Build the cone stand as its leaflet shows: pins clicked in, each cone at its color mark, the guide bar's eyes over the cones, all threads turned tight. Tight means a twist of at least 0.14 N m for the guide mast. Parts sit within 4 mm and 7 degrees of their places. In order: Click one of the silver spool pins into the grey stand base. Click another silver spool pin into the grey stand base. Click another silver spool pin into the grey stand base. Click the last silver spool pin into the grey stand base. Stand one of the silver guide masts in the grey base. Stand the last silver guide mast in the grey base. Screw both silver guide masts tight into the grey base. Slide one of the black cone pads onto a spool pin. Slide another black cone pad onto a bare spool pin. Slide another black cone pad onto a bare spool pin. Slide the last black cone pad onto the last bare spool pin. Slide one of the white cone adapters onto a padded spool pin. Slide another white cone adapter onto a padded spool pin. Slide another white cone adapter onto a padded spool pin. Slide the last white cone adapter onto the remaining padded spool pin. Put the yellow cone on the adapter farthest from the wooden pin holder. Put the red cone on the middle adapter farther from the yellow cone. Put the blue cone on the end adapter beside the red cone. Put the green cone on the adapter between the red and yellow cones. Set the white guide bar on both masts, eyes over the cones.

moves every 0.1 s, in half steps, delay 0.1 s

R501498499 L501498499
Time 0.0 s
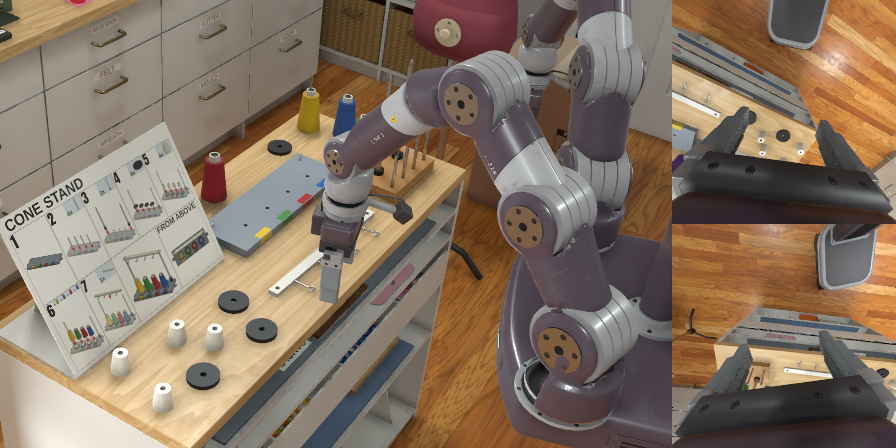C536 R611735650500600499476499403094e616627602 L525740542501600500476500403094e559634507

B501498499
B504492496
R501498499 B509483492
L500500503 B513474489
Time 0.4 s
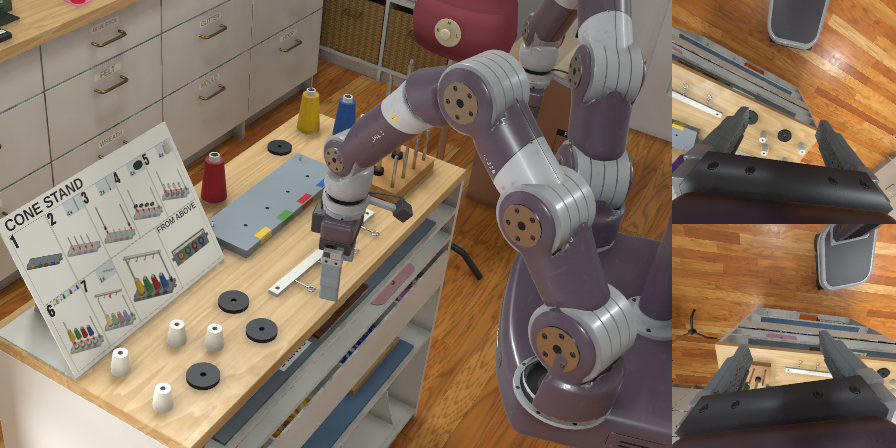C536 R612734651500600500475500403094e616627603 L524740545501600500475500403094e559634508

B517466485
B520458482
B523451479
B526446476
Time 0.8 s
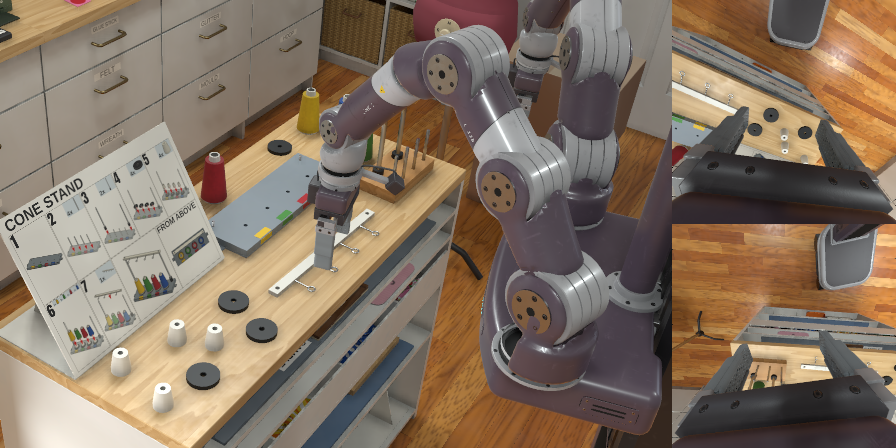C536 R615735669500600500471500404094e617627618 L522740566501600500471500404094e555634526

B528443474
B529439473
B530436472
B530436471
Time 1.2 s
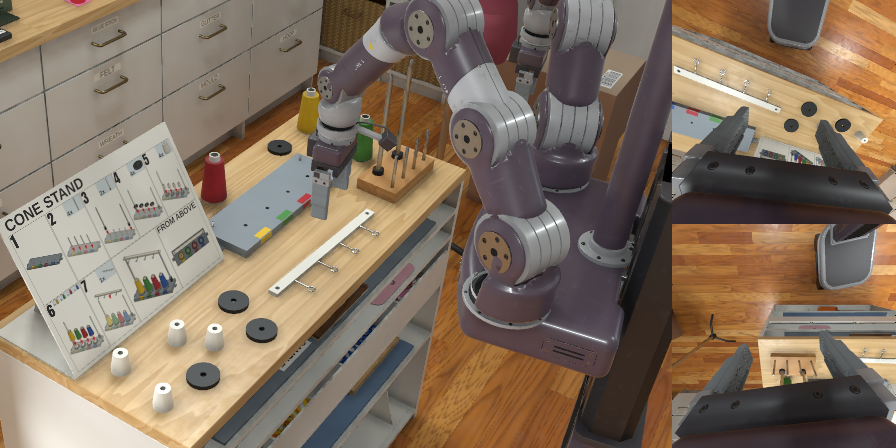C536 R622735696500600499464499407094e620627645 L522740601501600500463500407094e552634557

L502498497 B530436471
B530438473
B529441474
B526445476
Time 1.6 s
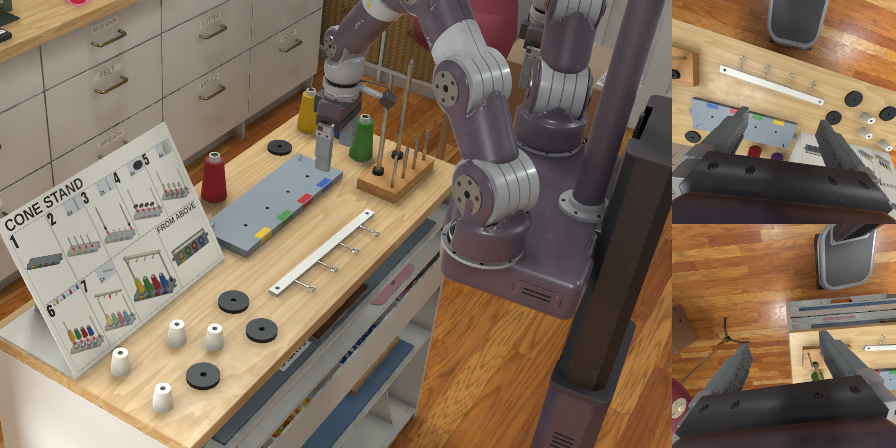C536 R632735725500600499456499410094e625627674 L524740639501600499456500410094e550634592

B524450478
B521456481
B517465484
B514472487
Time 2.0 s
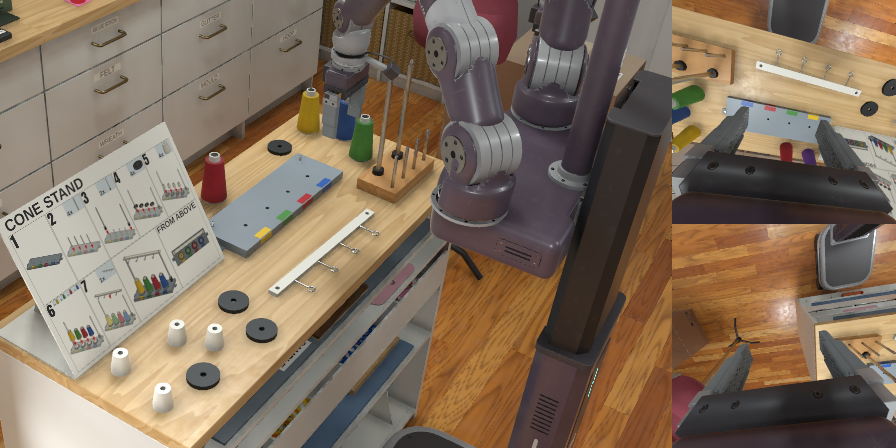C536 R641735747500600499450499413094e631627696 L528740667501600499450500413094e551634620

B510480491
B505489495
hold
hold
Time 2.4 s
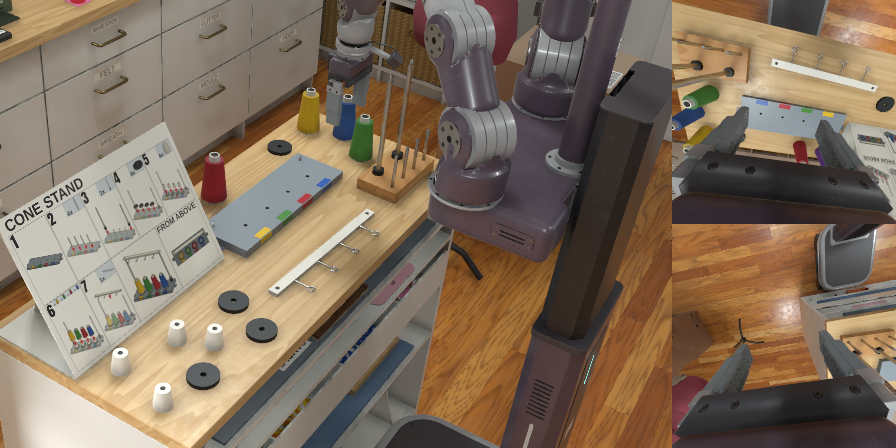C536 R644735754500600499448499414094e634627705 L530740677501600499448500414094e552634631

hold
hold
hold
R487506494 L495502488
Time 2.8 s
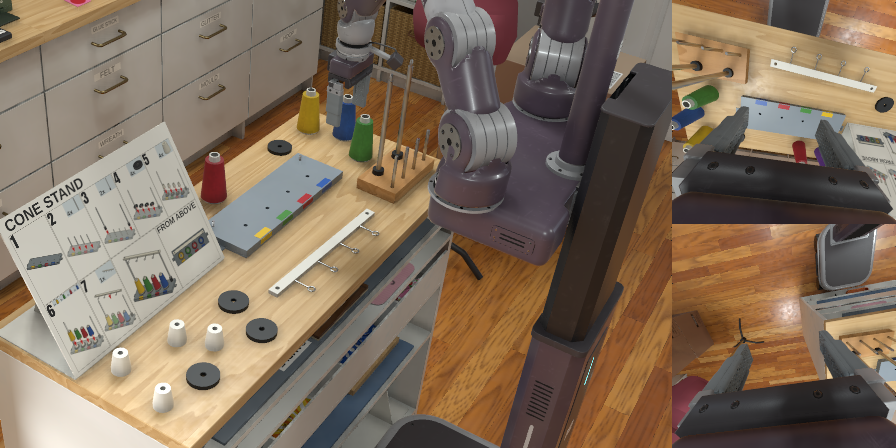C536 R644735753500600499448499414094e634627706 L530740676501600500448500414094e552634632

R473512482 L484504470
R451522467502502501500 L473508447
R433530459502504501493 L463512431500500500486
R420536454503506504500 L454518417
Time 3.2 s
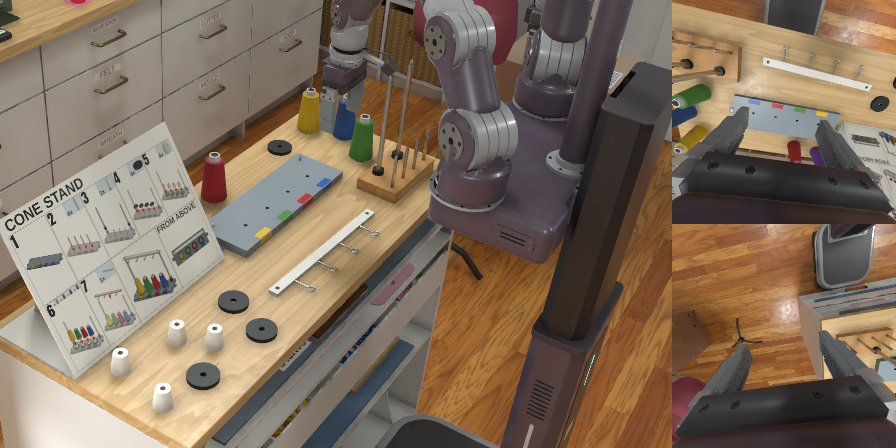C536 R637739749500600500448500415094e632627705 L526742669501600500448500414094e550633629

R410542452502508505480 L448520410500500500480
R406546450502508505500 L448520406
R407546448503508504480 L449518404499500502497
R407544448503508504500 L447520403
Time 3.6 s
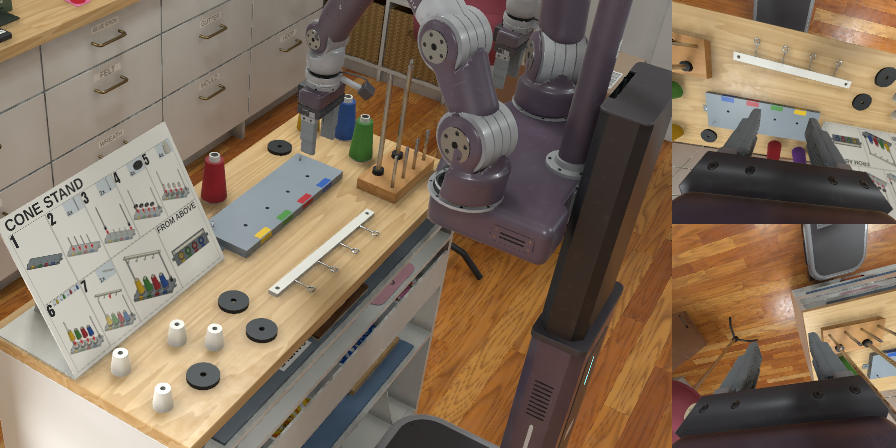C536 R618748739498600501443500418052e624628706 L515746651501600500448501414060e543632622

R404544446502508505490 L446520405
R406544447504508506500 L454518416499500502500
R406546446504508506500 L462514428
R407544448502508505500 L473508447
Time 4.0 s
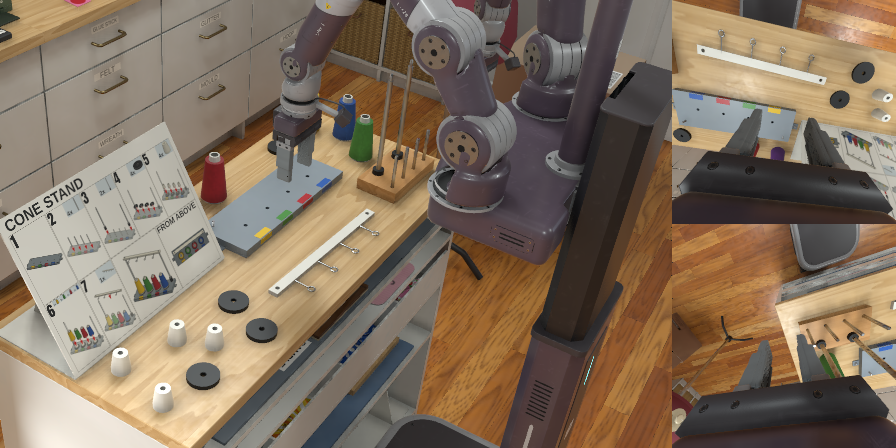C536 R599758728496600504438501421036e611633708 L504750633501600501448501414060e535633613

R406542450502508505500 L482504464
R415536456 L491502482
R427530462500504504500
R446520474
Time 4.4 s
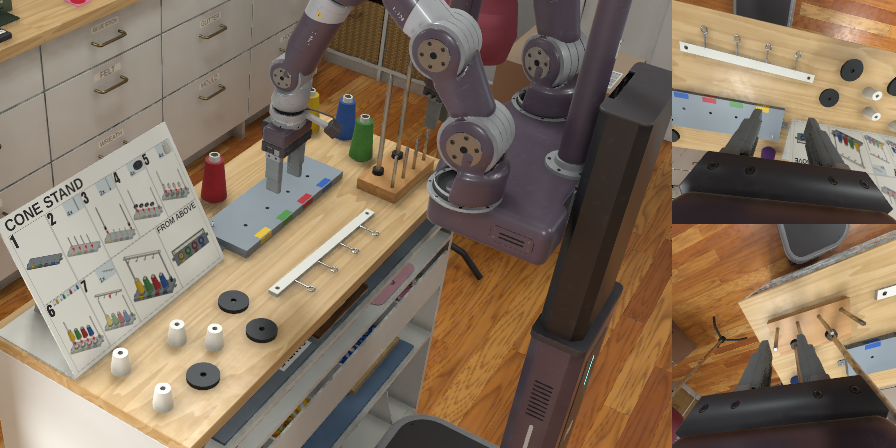C536 R581767718495600506435501424036e595641705 L500751626501600500448501414060e532634609

R464512482
R482504491
hold
hold
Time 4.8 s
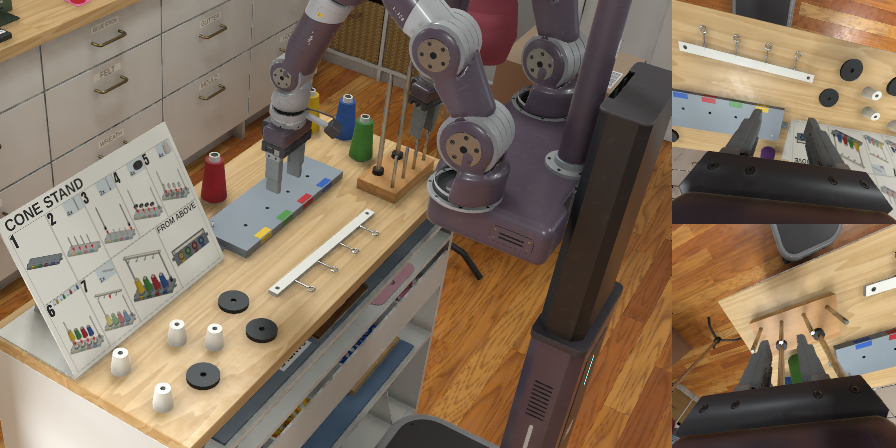C536 R575770715494600506434500425036e589645702 L500751626500600500448500414060e532634609

R500498500
hold
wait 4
R504498497 L504498497
L504496497
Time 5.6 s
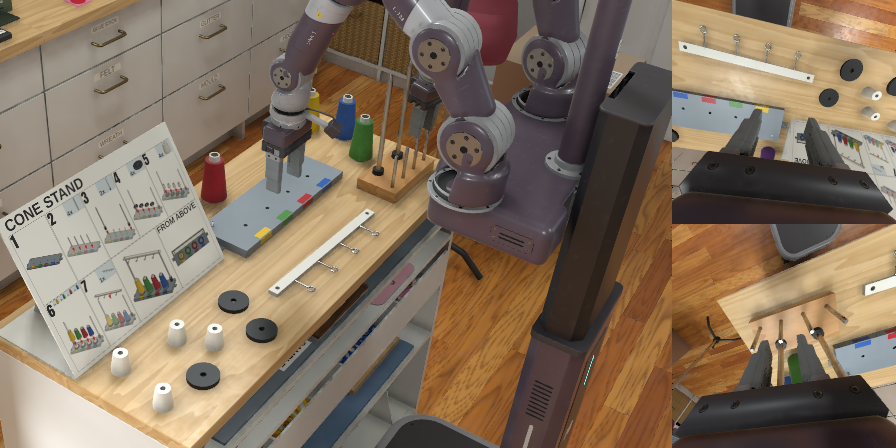C536 R574770715494600505434500425036e589645702 L501751626500600500448500414060e532634609

R504498497
hold
hold
R499506506
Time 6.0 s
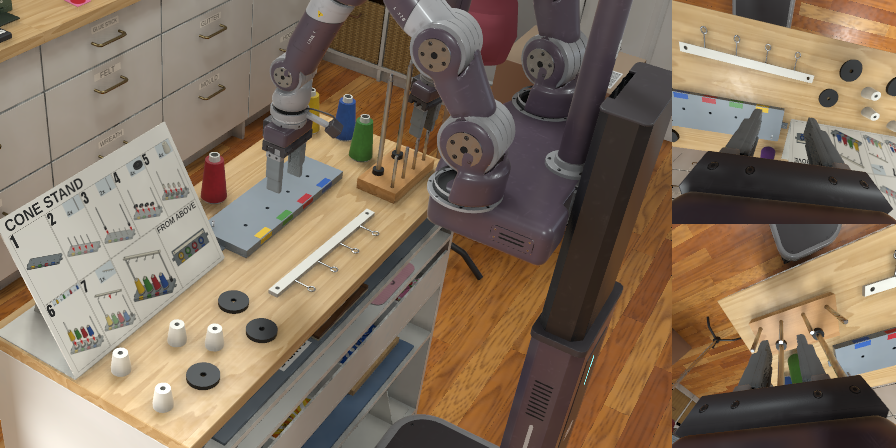C536 R575770715494600505434500425036e590644701 L501751626500600500448500414060e532634609

R498518513502500501500
R499534511
R501544507
R502544501
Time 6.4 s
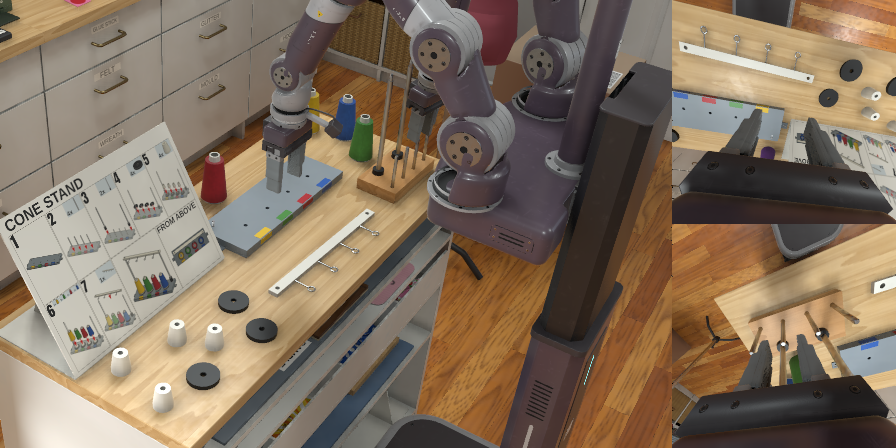C536 R574775717494600506434500425036e589649703 L501751626500600500448500414060e532634609

R503538499
R501524498
R501514498
hold
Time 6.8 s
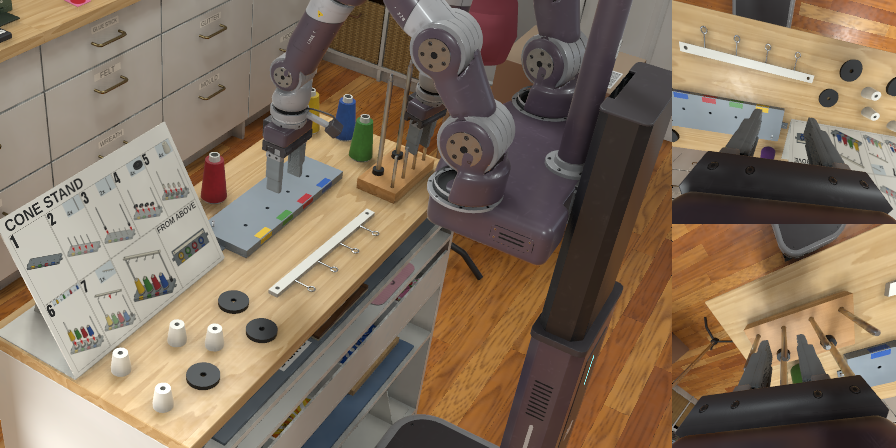C536 R574783717494600506434500425036e589657703 L501751626500600500448500414060e532634609

hold
hold
R503498499500500500464
hold
hold
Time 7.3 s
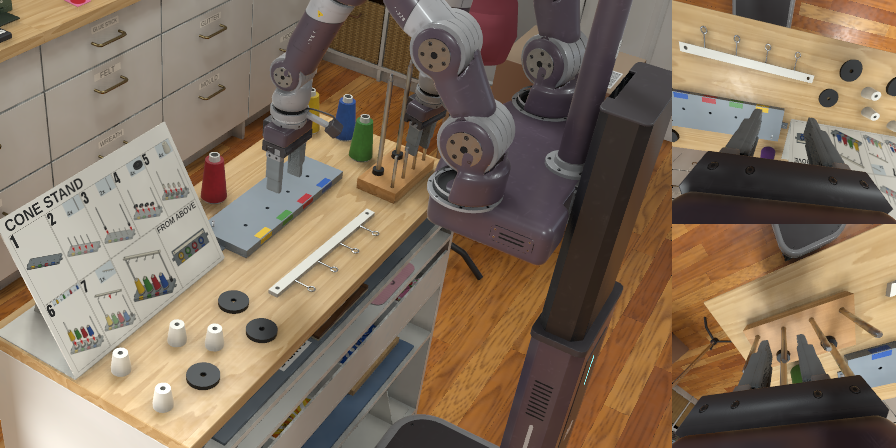C536 R574783717494600506434500425032e589658703 L501751626500600500448500414060e532634609

hold
R501500498
hold
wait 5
R503484499e511486492
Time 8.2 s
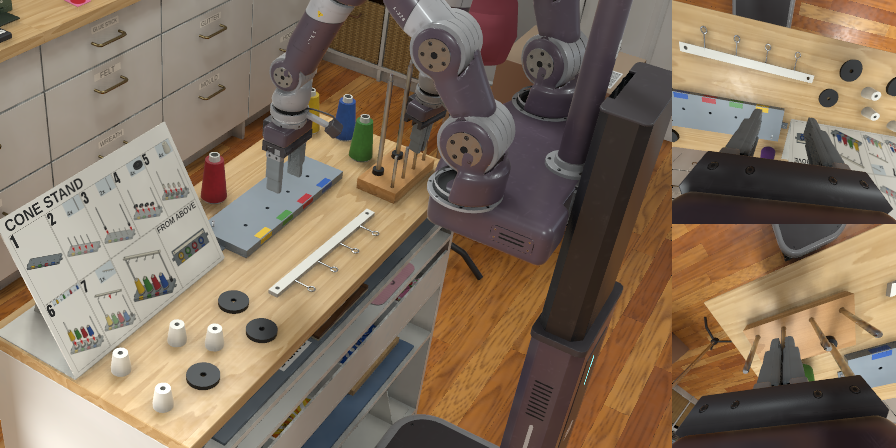C536 R574783717494600506434500425006e589658703 L501751626500600500448500414060e532634609

R503464499e512470488 Le502500501
R504446497e509452491 Le501500498
R504436493e504440491 Le501500498
R505432476500498500500e508436479 Le501502498
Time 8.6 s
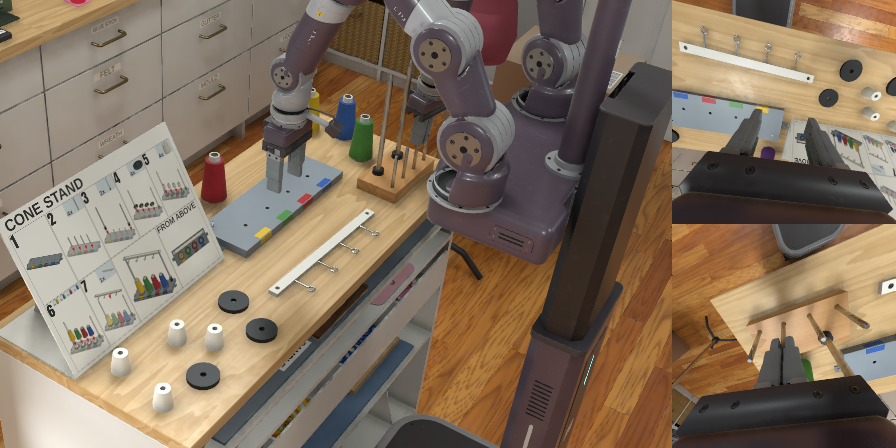C536 R574777717493600506434500425006e591652701 L501751626500600500448500414060e532634609

R505428458500496500500e514432462 Le501502498
R502424436500490500500e520430441 Le501502498
R490422424498484499500
R466430419498482499500
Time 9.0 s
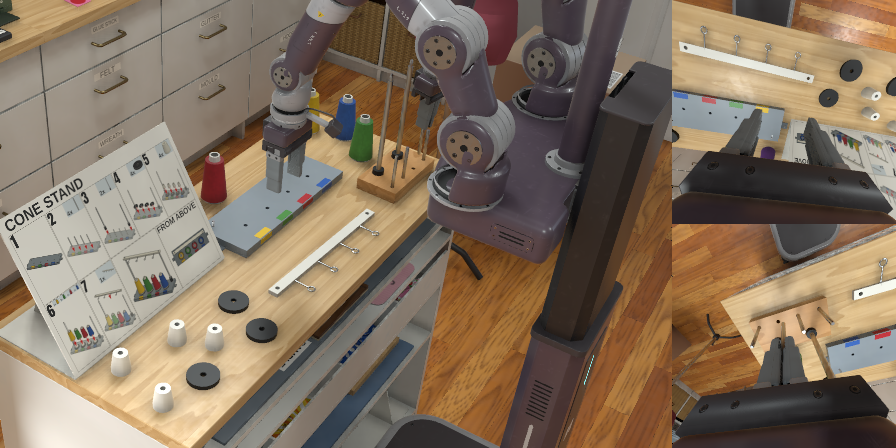C536 R575762710493600506437500423006e594638693 L501751626500600500448500414060e533634609

R438442421498480499500
R415458428498480499500
R402474437497480501500
R396490445497480501500
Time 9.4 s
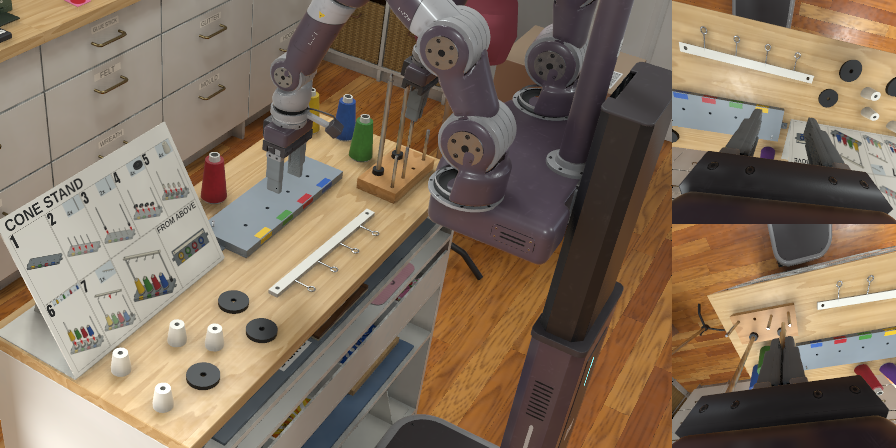C536 R564750694493600506448501415006e596629679 L501751626500600500448500414060e533634609

R394502448497480501500e469512490 Le494496504
R391516454498480504500
R392526461498478504500
R390534464499478502500
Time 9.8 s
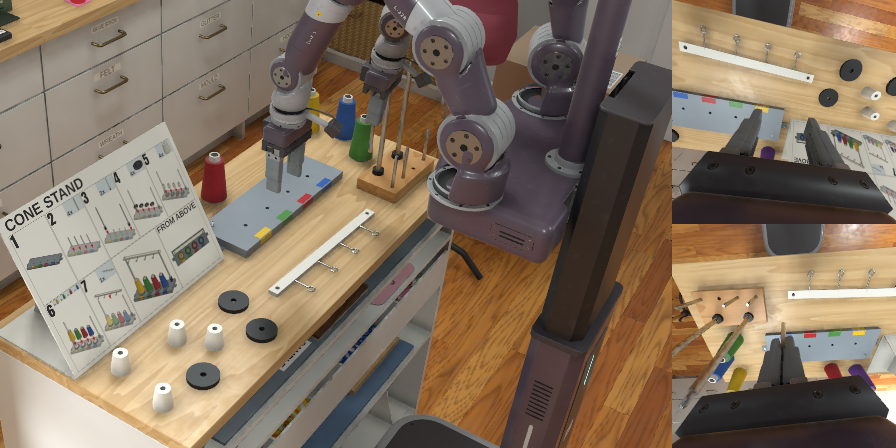C536 R542750684492600504460501408006e585635674 L501751626500600500448500414060e532634609

R391538467499480502500
R392542470498480504500
R393542473498480504500
R396542472499480502500
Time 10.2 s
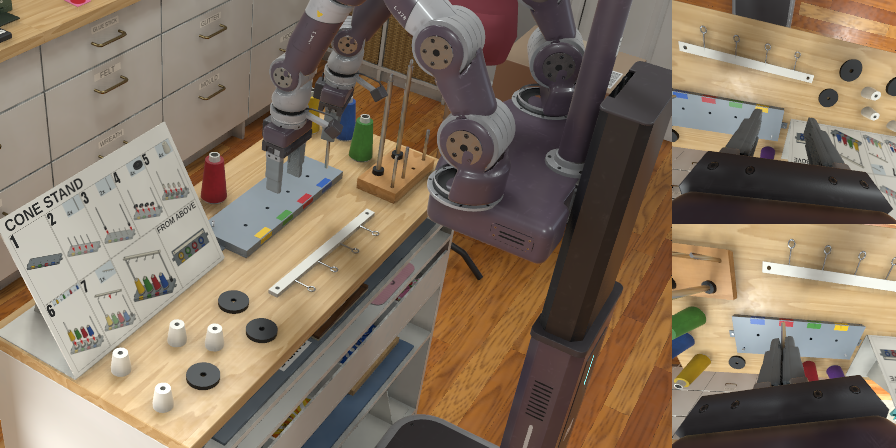C536 R519758678492600503474501403006e569648672 L501751626500600500448500414060e532634609

R400544473499480502500
R409544476498486504500
R426542479498490504500
R450536484
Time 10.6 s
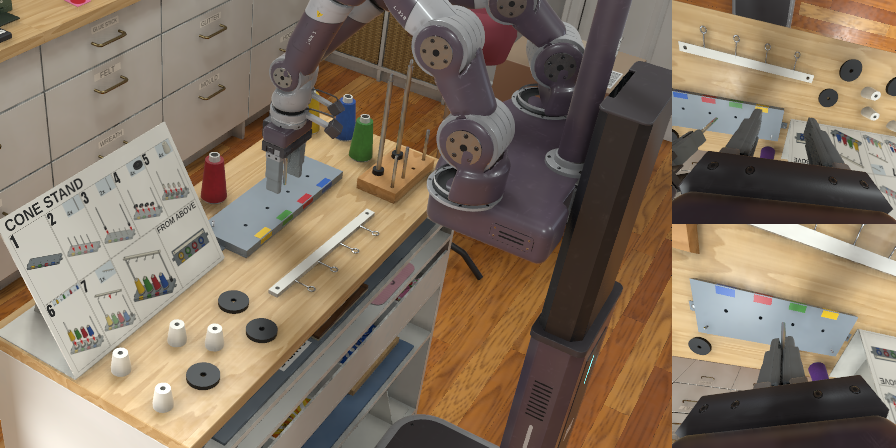C536 R498767672492600501487500401006e556665669 L501751626500600500448500414060e532633609

R471526490 L504498500
R487514496
hold
hold
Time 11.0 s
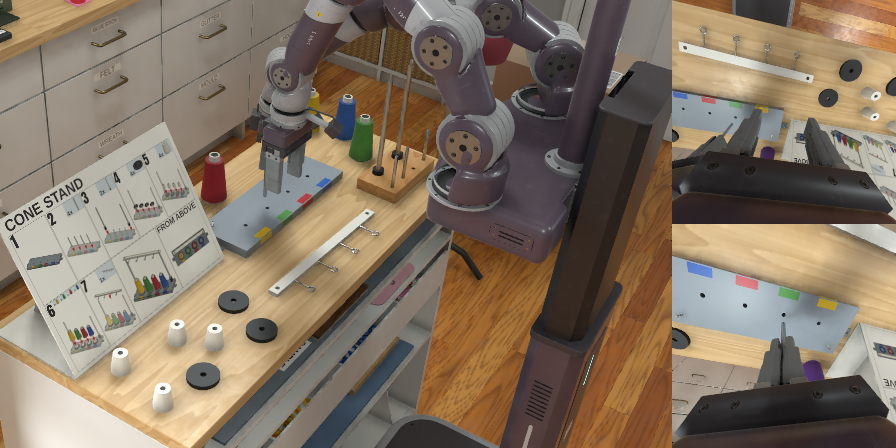C536 R490773670492600501489500401006e551675668 L501751626500600500448500414060e532633609

hold
hold
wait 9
R512508499
R517520497
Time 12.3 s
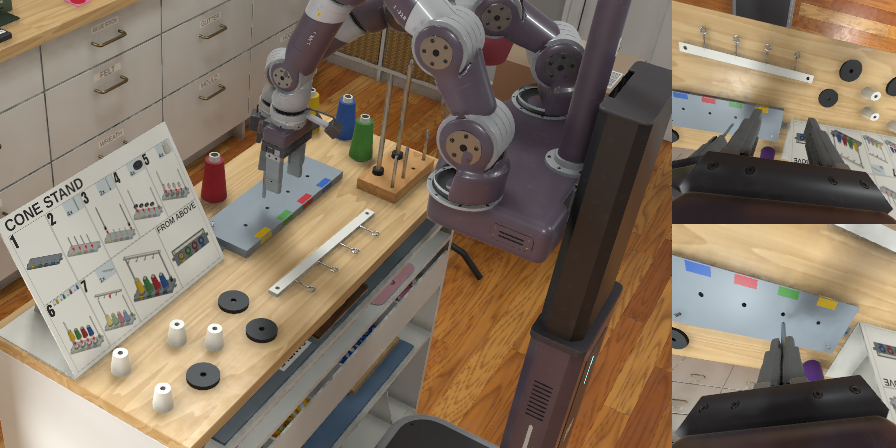C536 R490774670491600501489500401006e551675669 L501751626500600500448500414060e532633609

R515526496
R508526497
R504524500e488512501 Le500502500
R502520501
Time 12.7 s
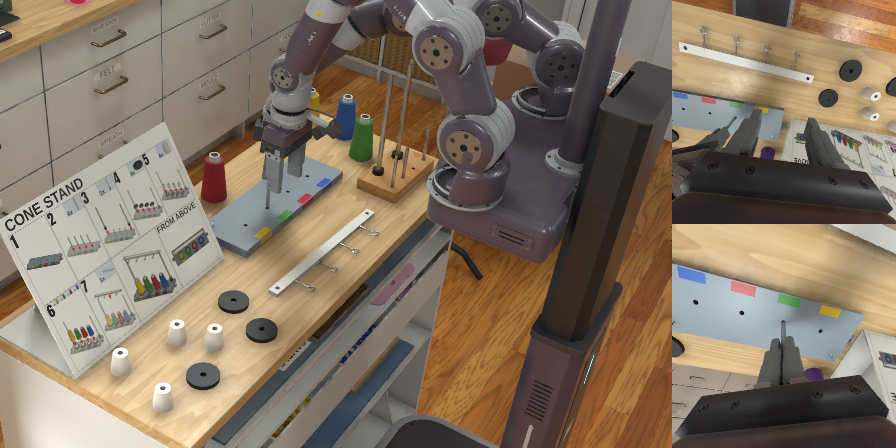C536 R492780669491600501489500401006e551677668 L501751626500600500448500414060e532633609

hold
R502502501
hold
hold
R502504501
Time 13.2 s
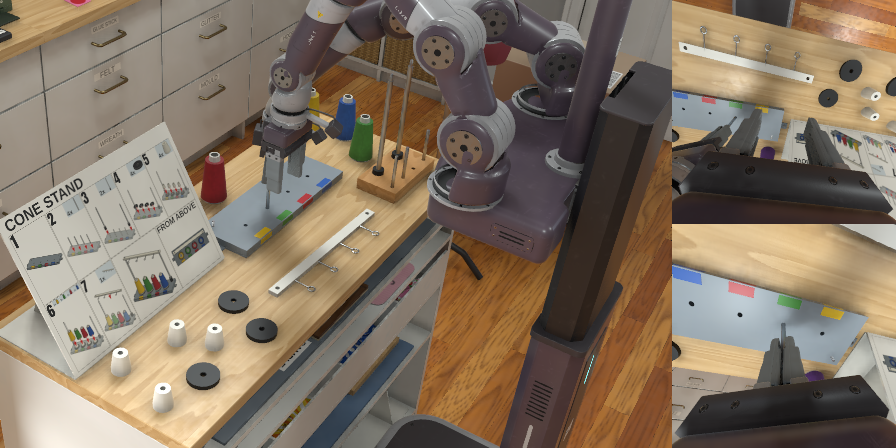C536 R492781670491600501489500401007e550678668 L501751626500600500448500414060e532634609

R502508501
R502508501
R502508501
R502510501
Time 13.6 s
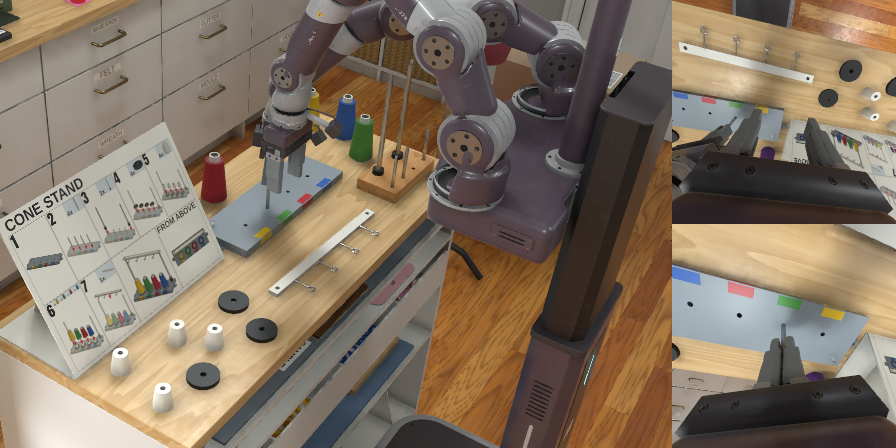C536 R492782670491600501489500401007e550679668 L501751626500600500448500414060e532634609

hold
hold
R502512501
R502516501
R502518501
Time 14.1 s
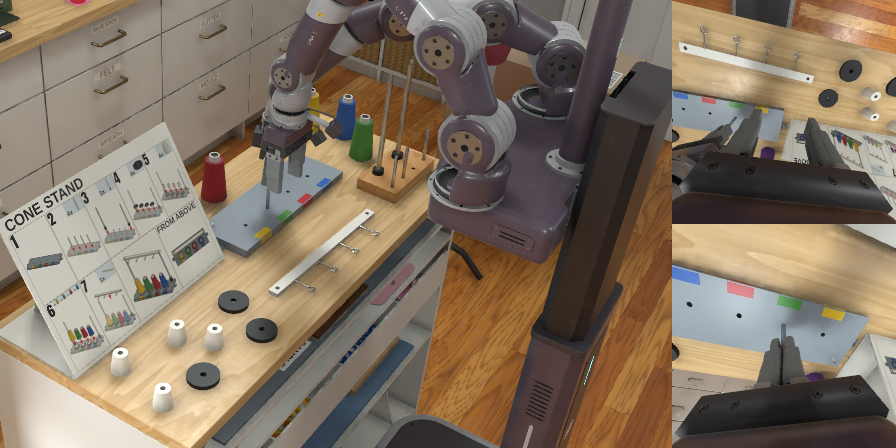C536 R492783670492600501489500401007e549680668 L501751626500600500448500414060e532634609

R502514501
R504516500
hold
hold
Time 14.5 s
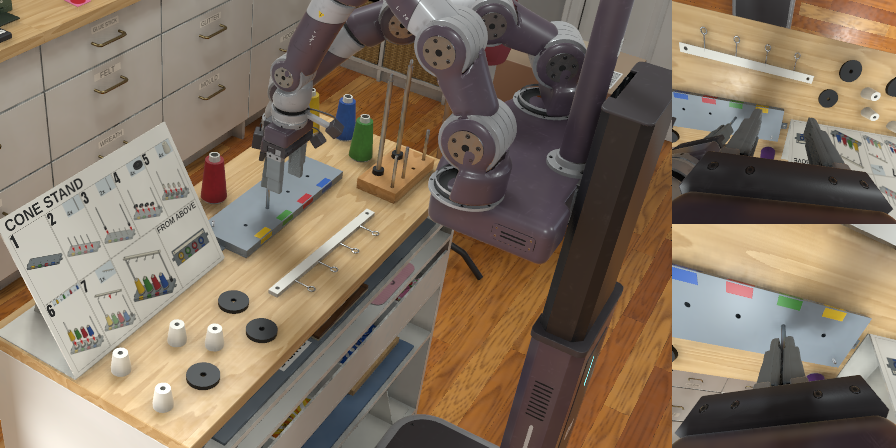C536 R492784670491600501489500401007e549681668 L501751626500600500448500414060e532634609

hold
R504510502
R504502502
R504498502
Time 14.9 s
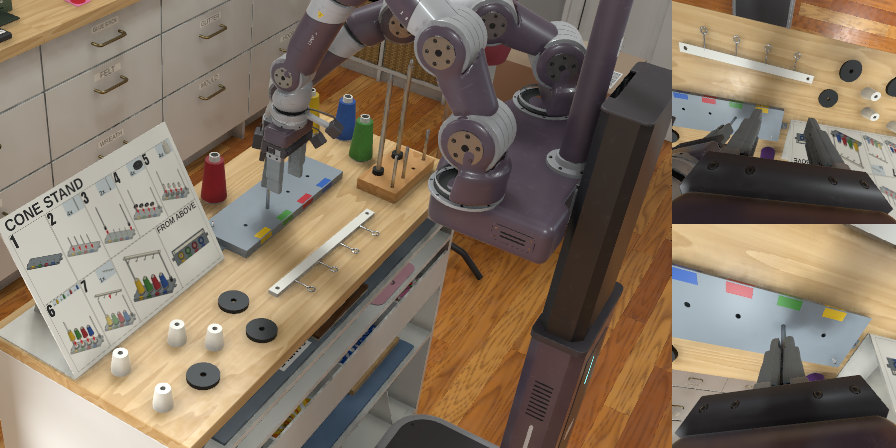C536 R492784670491600501489500401007e549680668 L501751626500600500448500414060e532634609

R504496500
R504494500
hold
hold
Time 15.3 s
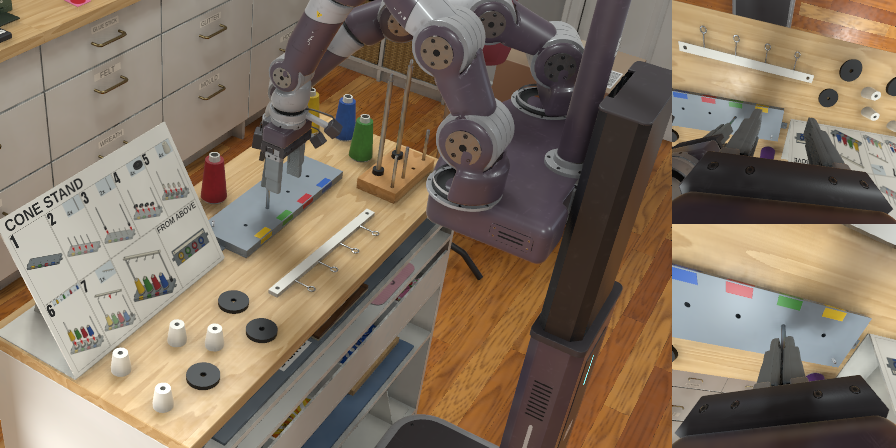C536 R492784670491600501489500401007e550679668 L501751626500600500448500414060e532634609

hold
R502496501
R502498501500500500515
hold
R504500500
hold
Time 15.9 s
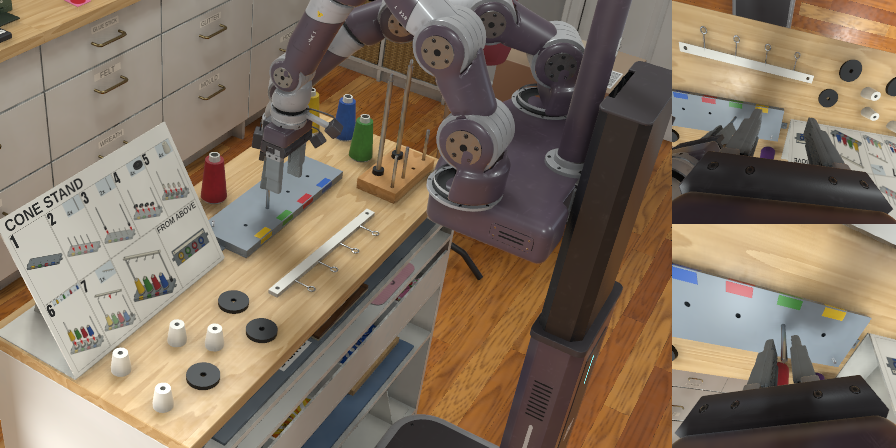C536 R492783670491600501489500401022e550680668 L501751626500600500448500414060e532634609

R503496499
R502482501
R504468502
R504454502
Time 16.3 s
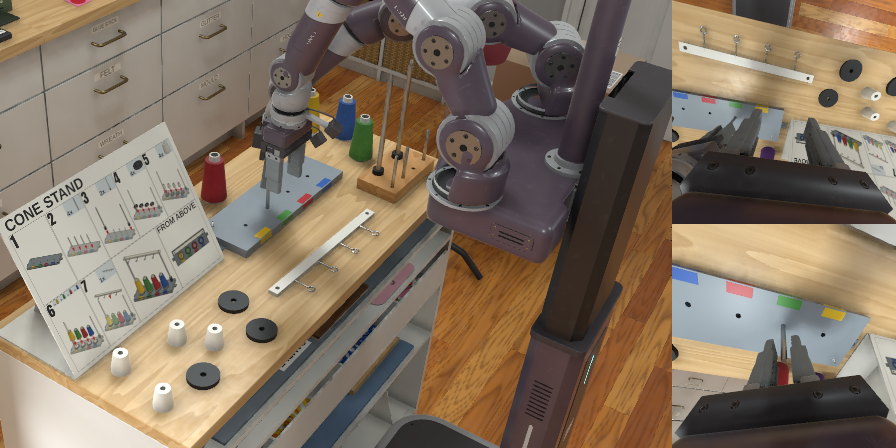C536 R492782669491600501489500401022e550679668 L501751626500600500448500414060e532634609

R506444501
R522450504
R541464507
R568478511
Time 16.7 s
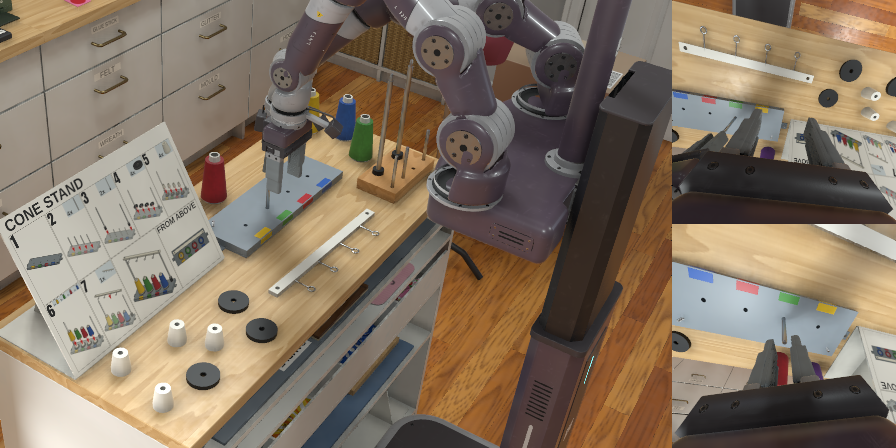C536 R494772670491600501489500401022e552670668 L501751626500600500448500414060e532634609

R590484517499500497500
R606490520
R610494520499500497505 L505498503
R613496519500500496500 L513502511
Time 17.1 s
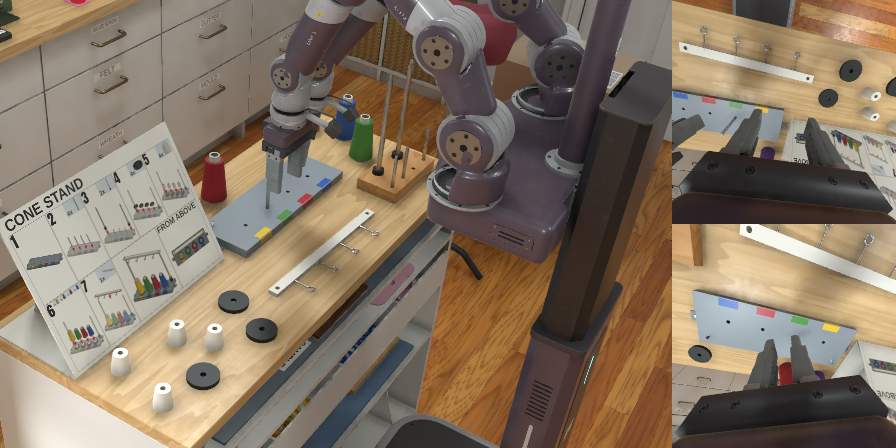C536 R510769673491600500489499401022e560657670 L501751626501600500448500414060e532634609

R615498520500500496508 L524506523500502500500
R613500524500500496500 L540510542499506502500
R611500527500500496509 L552512557501512503500
R610500534 L563516571503518504500
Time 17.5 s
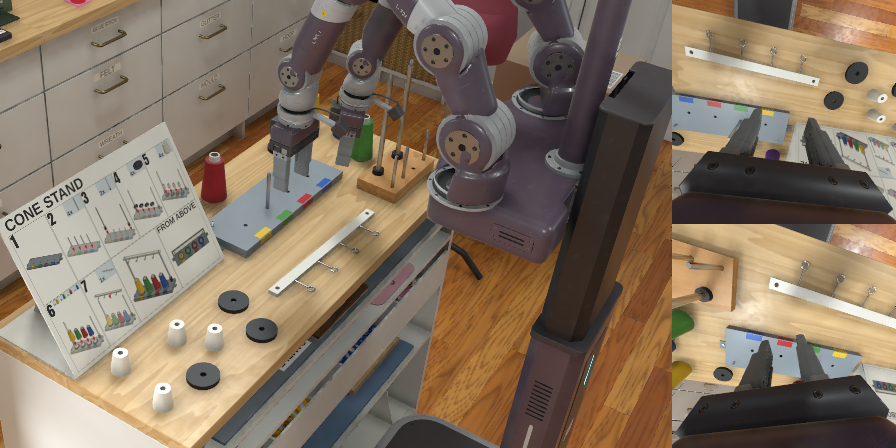C536 R533768677493600500489499401035e569648674 L505752631500600500447500415060e534634612

R608500539500500496508 L573520578504524502492
R604500546 L577522580504528502500
R603502553500500496508 L578520582504528502489
R597500561502500496500 L576520581504528502500
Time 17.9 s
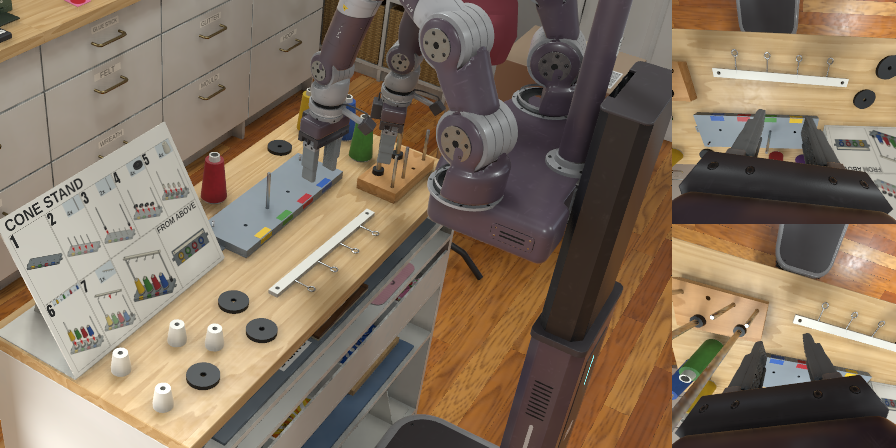C536 R555768686495600500489499401052e578644680 L519757646498600501434499425052e541636624

R595500566502500496500 L578522582504530502493
R589502572 L578520582506530501500
R588502576502500496500 L578520582506528501500
R586500580503500495500 L576520581506528501500
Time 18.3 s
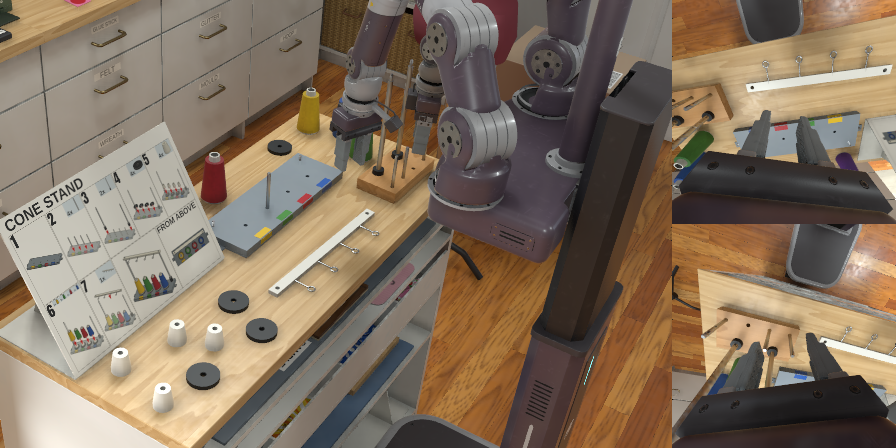C536 R574768699496600500489499401060e591643689 L535761663497600503420499440038e550641635

R584500579 L575520579504528500500
R582502578500500496500 L575522579504528500500
R582502578502500496500 L575522579504528500500
R574500567503500495500 L568516571504520500500
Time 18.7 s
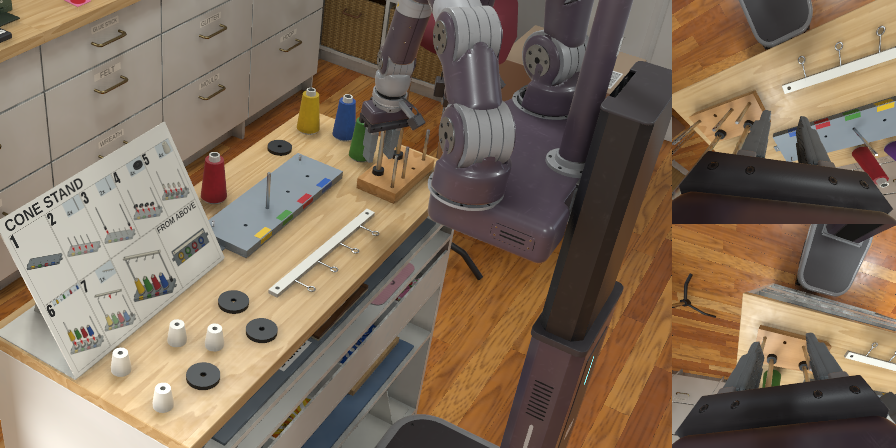C536 R591768716498600499489499401060e603643701 L551766680496600506410499457038e561647645

R561498557 L558512559504514500500
R544498542 L541510540
R530498526 L525506526
R514498511 L512502512
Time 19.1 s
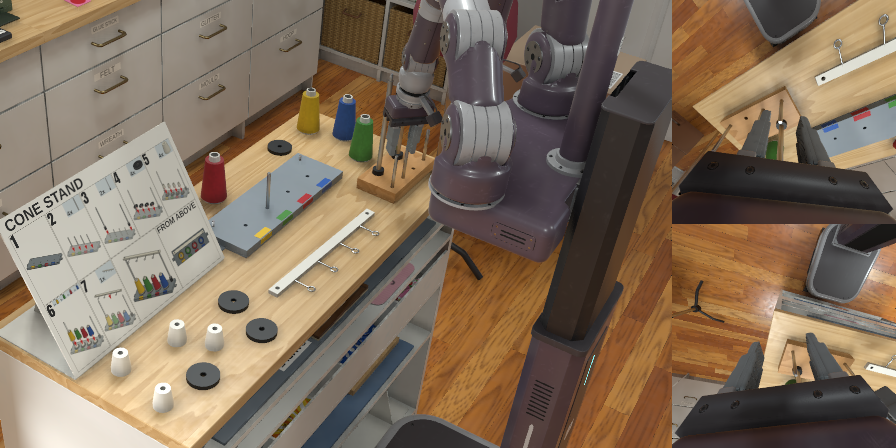C536 R603768728499600499489499401060e611644708 L563770693497600508405499468038e569653651

R505498504
hold
hold
hold
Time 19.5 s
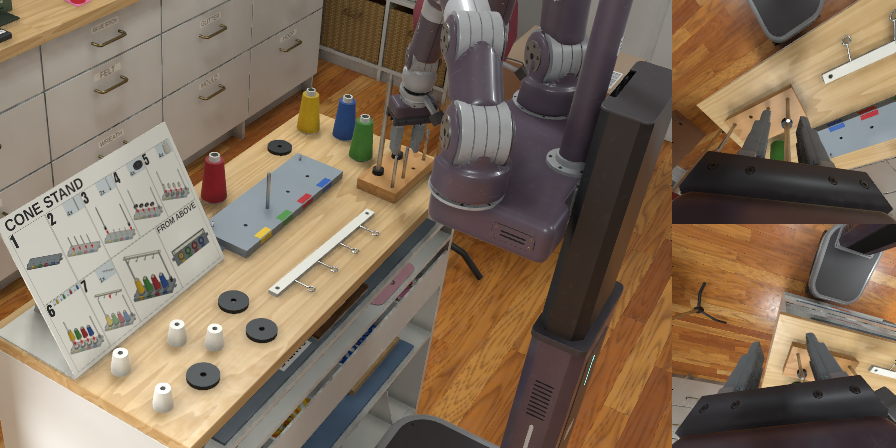C536 R605768730500600500489500401060e612644709 L564770695497600508405500468038e570654652

hold
hold
R498498495 L500498496
hold
hold
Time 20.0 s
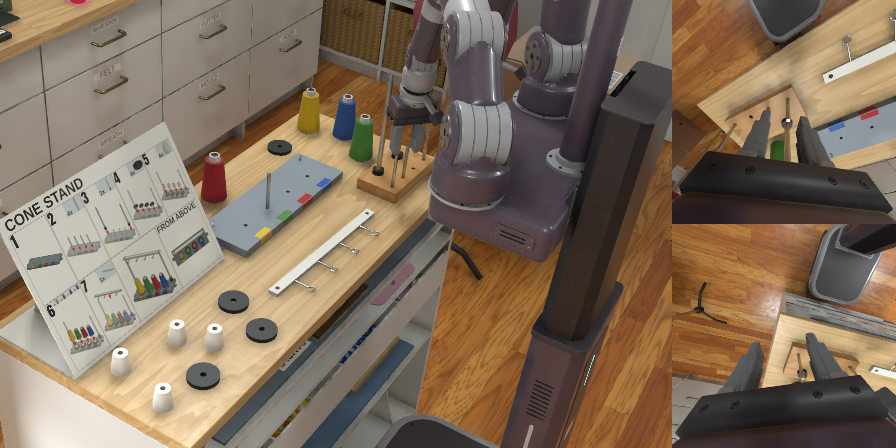C536 R605768730500600500489500401060e612644709 L564770695497600508405500468038e569654652

hold
L492506503500502500500
L485516508
L485530508
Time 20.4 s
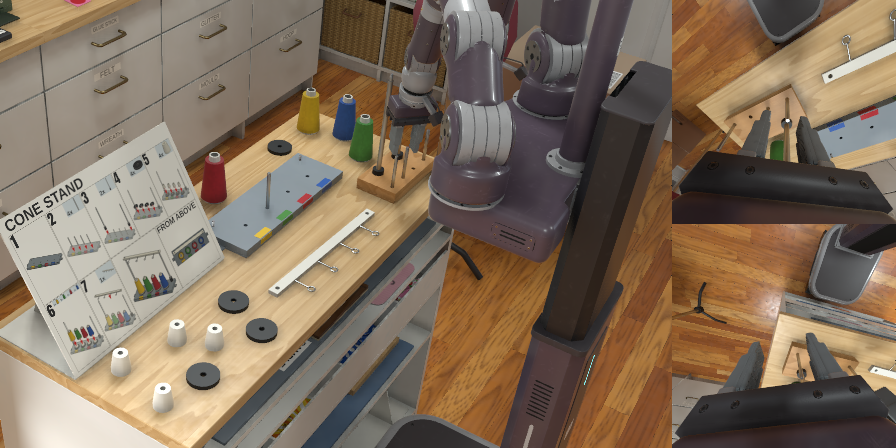C536 R605768730500600500489500401060e612644709 L563771695497600508405500468038e569655652

L491540505
L496544500
L499538497
L501528498
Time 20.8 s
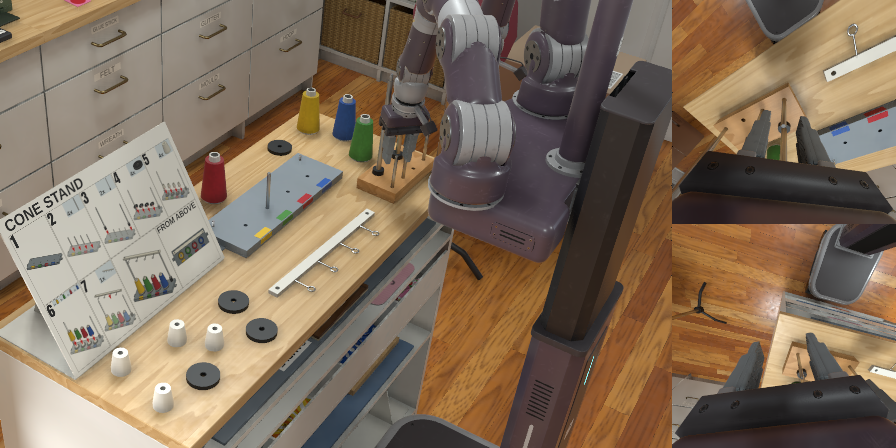C536 R605768730500600500489500401060e612644709 L561779697497600508405500468038e567662656

L501516498
L501506498
hold
hold
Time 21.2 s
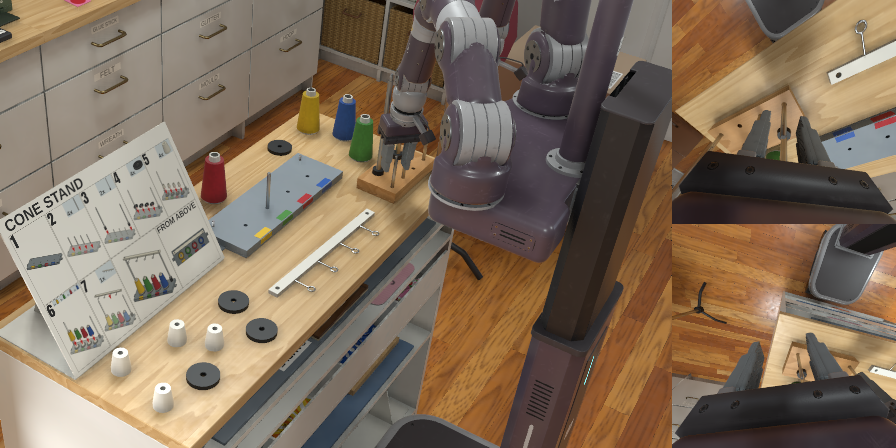C536 R605768730500600500489500401060e612644709 L561783697497600508405500468038e567666657

L500498496500500500463
hold
hold
hold
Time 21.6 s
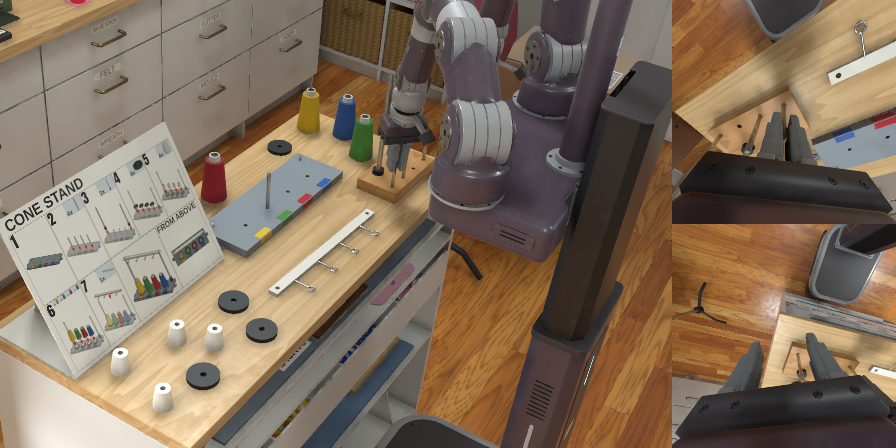C536 R605768730500600500489500401060e612644709 L561783697497600508405500468007e567666657

L501498498
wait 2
L502482496
L502464496
L499444497
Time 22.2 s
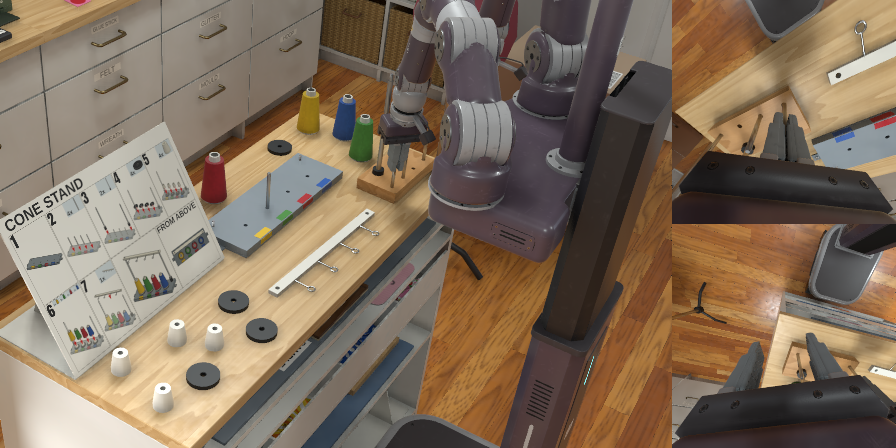C536 R605768730500600500489500401060e612644709 L561782697497600508405500468007e567665657

L495434496
L480436486500496500500
L461444474500492500500
L434462461500486500500
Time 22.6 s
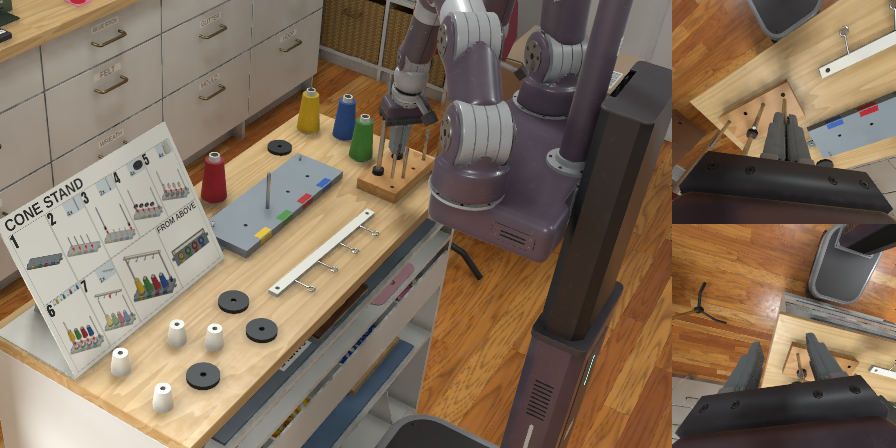C536 R605768730500600500489500401060e612644709 L559770696497600509405500467007e566655652

L414480449499482502500
L401494443499478502500
L400504440499474502500
L398512439499474502500
